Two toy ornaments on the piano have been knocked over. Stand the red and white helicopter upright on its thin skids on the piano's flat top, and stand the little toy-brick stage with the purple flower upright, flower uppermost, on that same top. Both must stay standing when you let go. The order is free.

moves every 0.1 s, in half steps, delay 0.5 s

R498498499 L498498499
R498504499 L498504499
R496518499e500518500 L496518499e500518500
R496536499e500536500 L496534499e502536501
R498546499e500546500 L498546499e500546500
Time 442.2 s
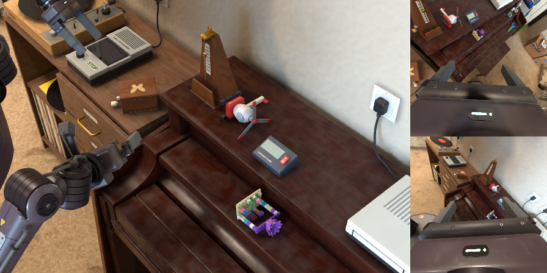C544 R445718476517544588591458504110e386730374 L421720570562572469485471405110e332721621

R498546499e500548500 L498548499e498546499
R498544499e500546500 L498546499e500546500
R496536499e506542502 L496536499e509540504
R496518499e506526502 L496518500e509522504
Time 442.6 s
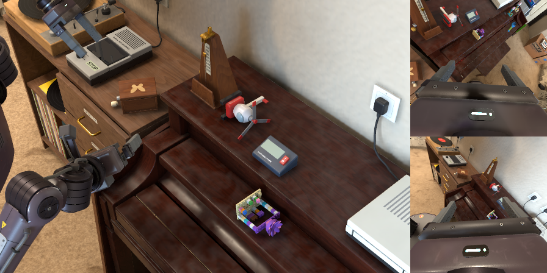C544 R445723476517544588591458504110e385734374 L420725570562572469485471405110e331725621

hold
hold
hold
hold
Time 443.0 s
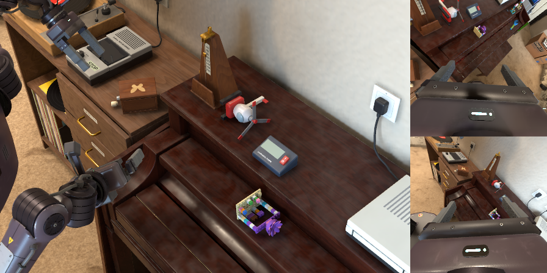C544 R445733476517544588591458504110e385744374 L421735570562572468485471405110e331735621

L501500498501502498466
L508506497500508496500
L517516496499518491500e474512490
L529524497501526487500e467508485
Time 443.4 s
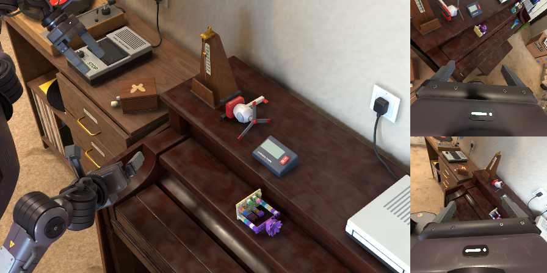C544 R445733476517544588591458504110e386745374 L420735570562572468485471405110e332736621

L542530497503528486500e483498493
L553536497508530486500e509492504
L564540496510532485500e528484516
L574542497515532484500e548476521
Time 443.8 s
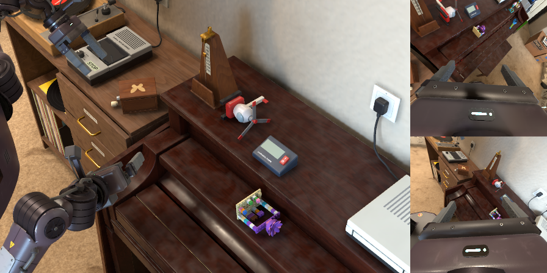C544 R445733476517544588591458504110e386744374 L423737569562570464478472407096e329738620

L580542500519528484500e566476522
L586542500523524486500
L592540500527522487500
L596540502532518489500
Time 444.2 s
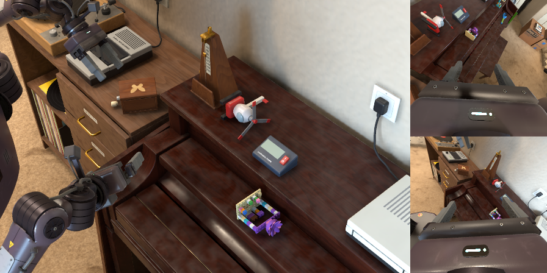C544 R445733476517544588591458504110e386744374 L435745569559566453454479413076e330736620

L598536503533514492500
L598534503535508493500
L595532504536504495500
L592528507539502499500
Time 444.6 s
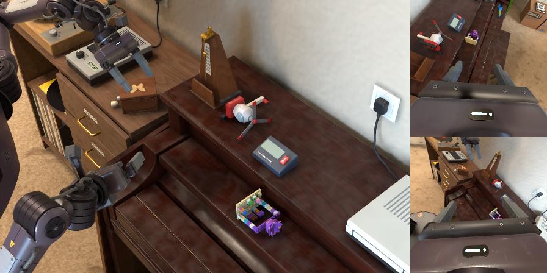C544 R445733477517544588591458504110e385744374 L454754569556568453437499422076e347731625

Re500500500 L590526508539498500500e627512463
L583524507538496502500e616502452
Re500498500 L576522509539494505500e605486447
L570524509538492509500e594474443
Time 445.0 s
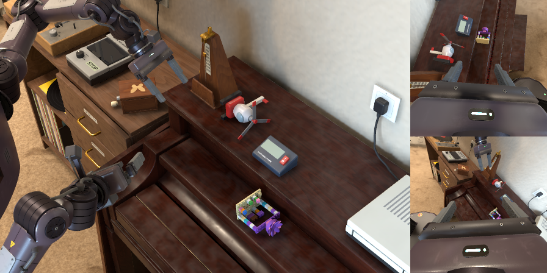C544 R445733477517544588591458504110e385744374 L475763570556576467432521430076e374733626

Re507506505 L565520511535490510500e588460436
L558522512533488513500e580448429
L551522514533486515500e572442421
L538520513528484516500e566448416
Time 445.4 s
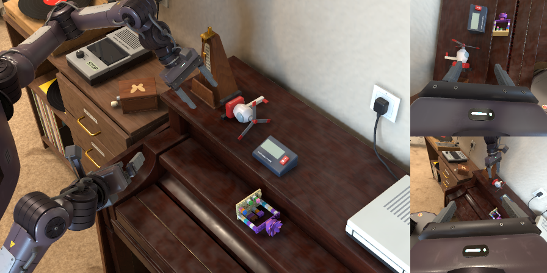C544 R445733477517544588591458504110e385744374 L494769573554583491432537437076e398733617

L527518513525486514500e554458420
L516518513518490509500e538472438
L509516510509492506500e520484461
L503512508e514490475
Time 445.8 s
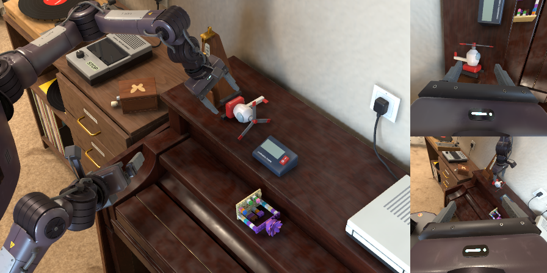C544 R445733476517544588591458504110e385745374 L508775576545588516432545442076e415723603

L500504504502498501500e509494484
R497500501 Le507498488
hold
hold
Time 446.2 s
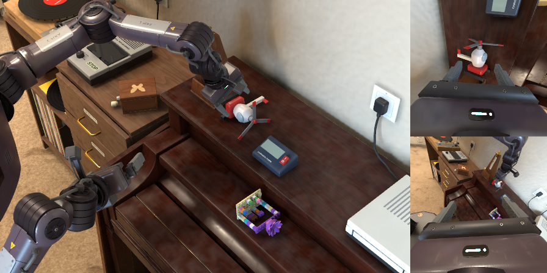C544 R445733476517544588591458504110e385745374 L512780578536588531433547442076e422717591

hold
hold
hold
L496498500
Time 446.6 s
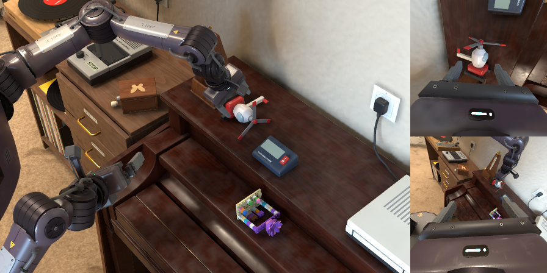C544 R445733476517544588591458504110e385745374 L513781579535588532434547442076e423715589

L494498500
L496498500
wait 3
L503512503498502499500e502500494
L510526508499504497500e504502495
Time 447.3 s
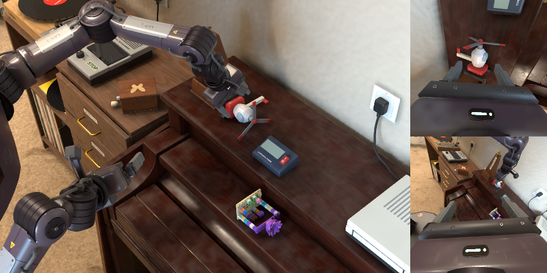C544 R445733476517544588591458504110e385745374 L513780579535588532434547442076e423715590

L513534510497504497500e505510498
L514538512
L514540514498502499500
L513534510
L512530509
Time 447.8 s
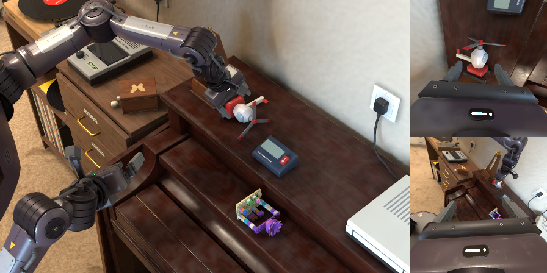C544 R445733476517544588591458504110e386745374 L514783580536588531433547443076e423715590

L510524508
L505518509
L502512505
L499506502
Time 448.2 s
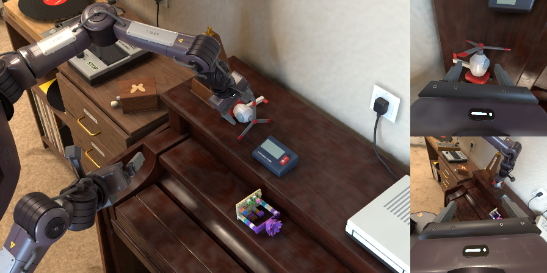C544 R445733476517544588591458504110e385745374 L518792582537588529433547443076e424719589

hold
hold
L496498499500500500460
L498498499500500500460
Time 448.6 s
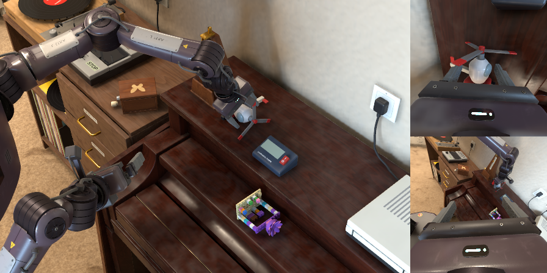C544 R445733476517544588591458504110e385745374 L520797584537588529433547443076e425721588

L498498499500500500460
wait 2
L496498500500500500460
L496498500500500500460
L496500500500500500490
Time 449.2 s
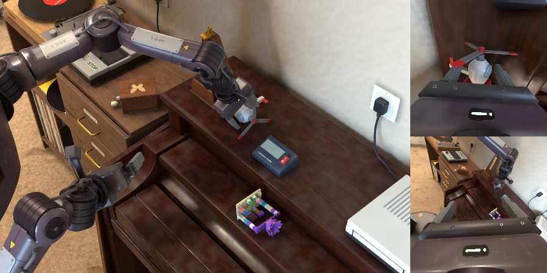C544 R445733476517544588591458504110e385745374 L520797584537588529432547443076e425722588

L498500499500500500490
L496492499500500500460
L494480498501500498490
L491468496501500498490
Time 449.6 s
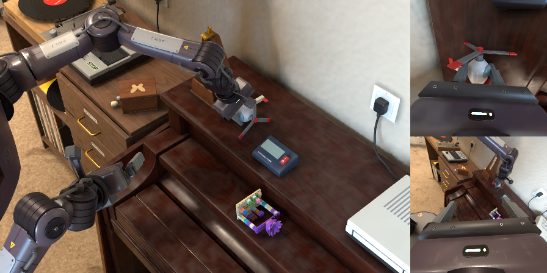C544 R445733476517544588591458504110e385745374 L520797584537588529432547443046e425722588

L490466494500500500490
L491466494
L493474495
L494486498
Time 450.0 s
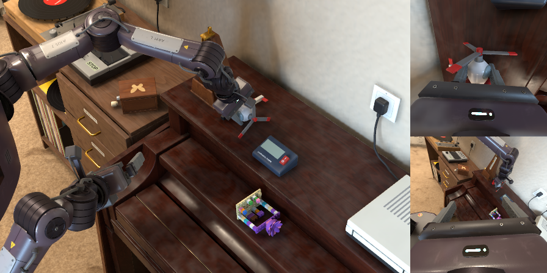C544 R445734476517544588591458504110e385745374 L520795584537588529433547443046e425721589

hold
hold
hold
hold
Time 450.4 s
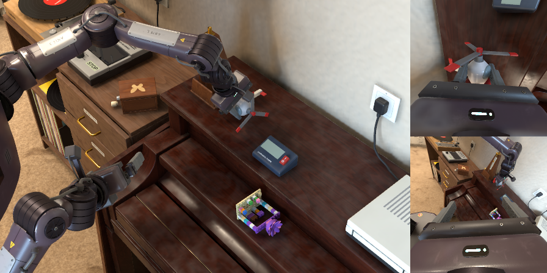C544 R445733476517544588591458504110e385745374 L518789583537588529433547443046e424718589

L501472498496500494500
L504450495489498489500
L509446495483496483500
L514452493480496479500
L519460490477496476500
L524466488476496475500
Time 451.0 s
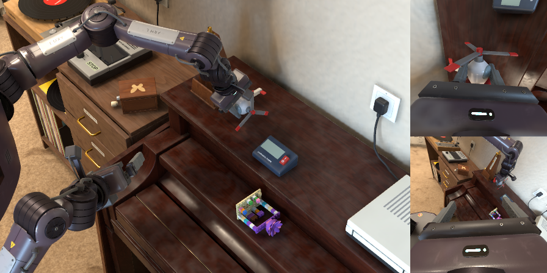C544 R445733476517544588591458504110e385745374 L518788583537588529433547443046e423717590

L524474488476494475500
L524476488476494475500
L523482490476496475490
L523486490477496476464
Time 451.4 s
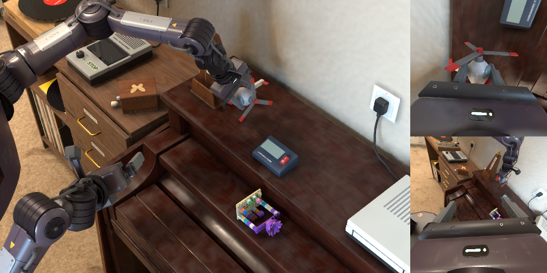C544 R445733476517544588591458504110e385745374 L521777581549585518441548435046e418716597

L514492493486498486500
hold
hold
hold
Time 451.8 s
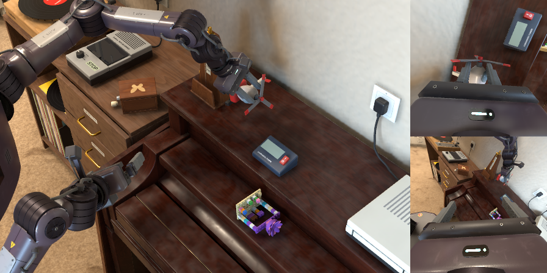C544 R445733476517544588591458504110e385745374 L527772579564577505453545424036e413720604

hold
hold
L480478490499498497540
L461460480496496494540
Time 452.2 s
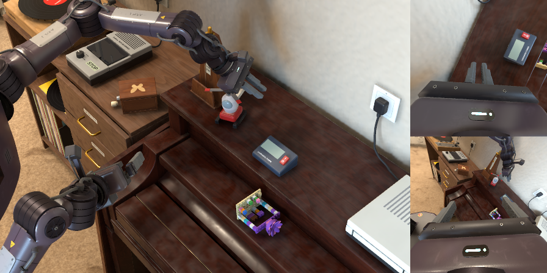C544 R445733477517544588591458504110e385745374 L530771578570571500457542420000e412722605

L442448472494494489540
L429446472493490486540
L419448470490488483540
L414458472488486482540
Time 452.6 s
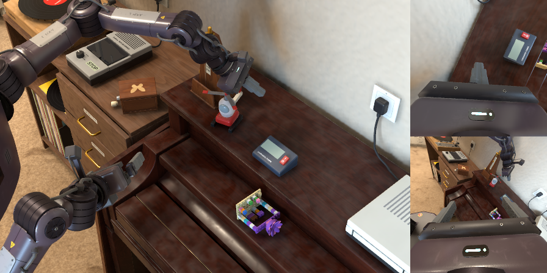C544 R445733477517544588591458504110e385745374 L530771578570571500457542420000e410721606

L413472476485484479537
L413484480484482474500
L417498486484482474500
L426506492484482474500
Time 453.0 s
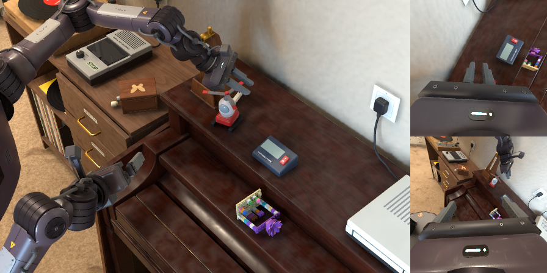C544 R445733476517544588591458504110e385745374 L517760572576565501466541415031e400722614

L435518500483482474500
L443524503484482474500
L457526504487484480500
L472524506490488483500
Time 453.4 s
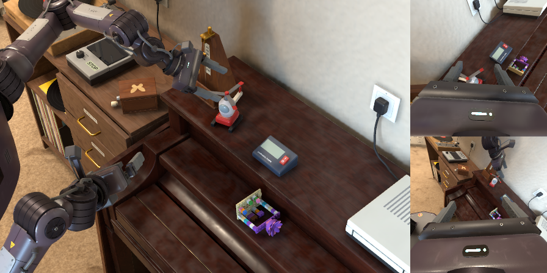C544 R445733476517544588591458504110e386745374 L498754567586551505484536408076e387727621

L476524506491490484500
L481522505491492486500
L486520507492492488500
L493518508494494489500
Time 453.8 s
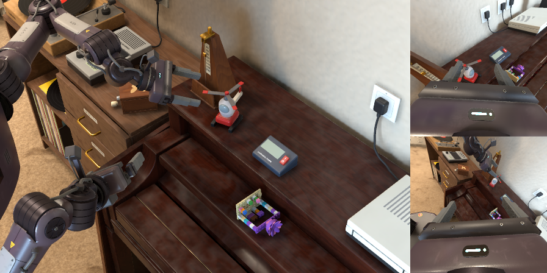C544 R445733477517544588591458504110e386745374 L485758567593534512503525403076e376733625

L496518511494494489500
L496516511494492487500
L498522516493490486500
L511538526491488484500
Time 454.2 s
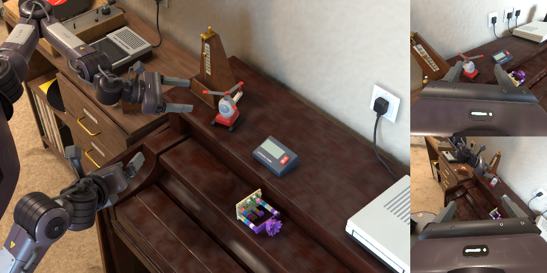C544 R445733476517544588591458504110e386745374 L480764569595525517513518402076e369736626

L522548532490488481500
L533552535490488481500
L544548535491490486500
L543538528495494491500
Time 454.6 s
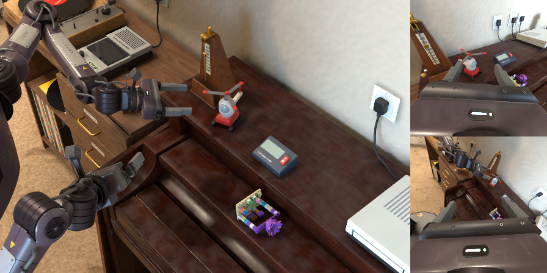C544 R445733476517544588591458504110e386745374 L479769571596519521519512403076e376738625

L533526520
L521514513
L509504506
L502500501
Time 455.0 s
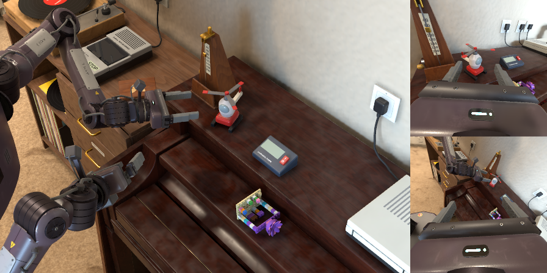C544 R445733476517544588591458504110e386745374 L485781578595509528528502404076e390743620

hold
hold
hold
hold
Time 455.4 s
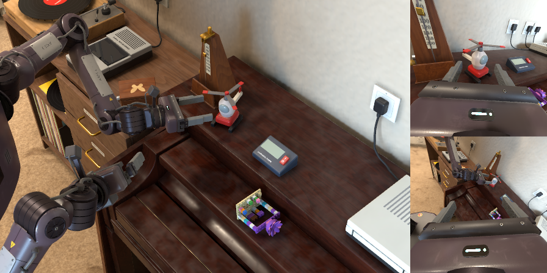C544 R445733477517544588591458504110e386745374 L492786582595507530530500405076e392744619

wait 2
L497498497
hold
L498498499
hold
L502498501
L514500503500502496500
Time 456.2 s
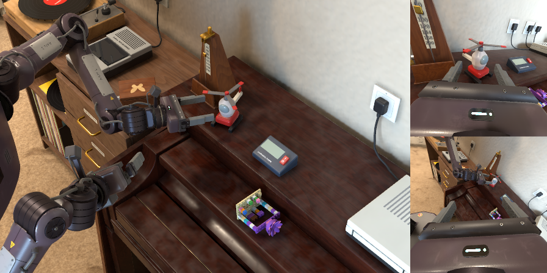C544 R445733476517544588591458504110e386745374 L493786582595507530530500405076e392744619

L529500507
L539500509500502496500
L541498510500502496500
L539500509
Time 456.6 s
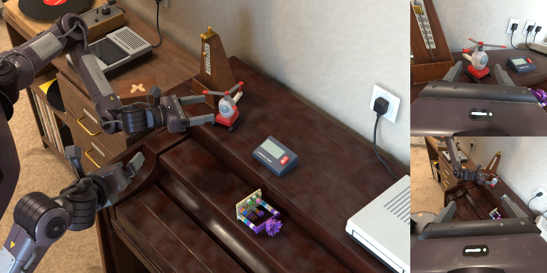C544 R445733477517544588591458504110e386745374 L493786582595507530530500405076e392744619

L535498510
L529500507
L526500506
L519498506
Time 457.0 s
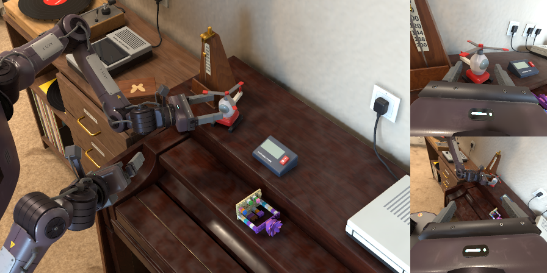C544 R445733477517544588591458504110e386745374 L501787584596504528528499404076e394745618

L511498504
L504498501
hold
hold
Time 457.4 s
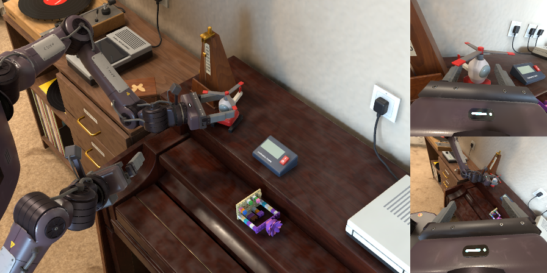C544 R445733477517544588591458504110e386745374 L509787586596504528528499404076e396745617

L498498499500500500460
L498498499500500500460
L498498499500500500460
L496498499500500500460
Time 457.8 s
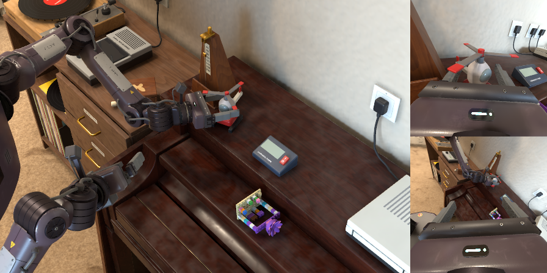C544 R445733477517544588591458504110e386745374 L511787587596504528528499404076e397745617

L496498499501500498460
L498498499501500498490
L498494499500500500490
L498480499500500500490
L498466499
L496462499
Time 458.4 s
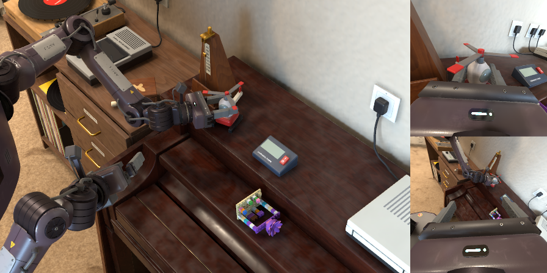C544 R445733477517544588591458504110e386745374 L511787587596504528528499404046e397745617

L496466499
hold
L498492499
hold
